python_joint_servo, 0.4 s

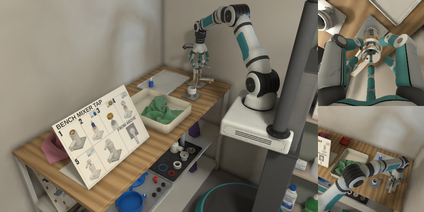R joints 42 42 75 0 63 70, 539 -435 159, 0 0 -100, -39 -92 0, 64, tips 0 -39 147, 39 -13 147, 24 33 147, -24 33 147, -38 -12 147. Torso joints 680. Base. Camera -78 1151 871, 43 -73 -53, -87 -50 -1
arm.servo_j([0.738, 0.741, 1.302, 0.001, 1.094, 1.228])
arm.gripper.move(0.064)
arm.move_thumb(0.000, -0.039, 0.147)
arm.move_index(0.039, -0.013, 0.147)
arm.move_middle(0.024, 0.033, 0.147)
arm.move_ring(-0.024, 0.033, 0.147)
arm.move_little(-0.038, -0.012, 0.147)
torso.move(0.680)
base.move(0.000, 0.000, 0.000)

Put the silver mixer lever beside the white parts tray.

arm.servo_j([0.737, 0.752, 1.307, 0.001, 1.077, 1.229])
arm.gripper.move(0.038)
arm.move_thumb(0.000, -0.026, 0.147)
arm.move_index(0.026, -0.008, 0.147)
arm.move_middle(0.017, 0.023, 0.147)
arm.move_ring(-0.017, 0.024, 0.147)
arm.move_little(-0.027, -0.008, 0.147)
